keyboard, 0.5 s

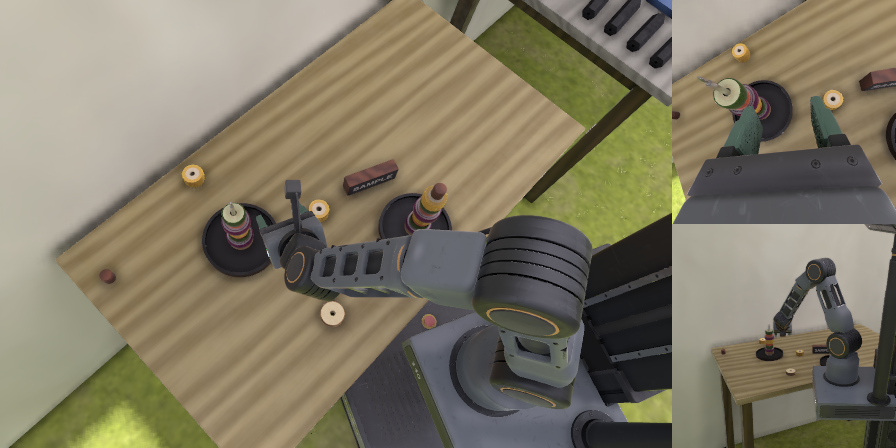R -30 832 330, -31 64 70, 92 0 40, 61. Base. Camera 1000, 8 93 36, 100 -8 0

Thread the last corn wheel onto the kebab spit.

> d63 f71 w58 k4 e12 l2
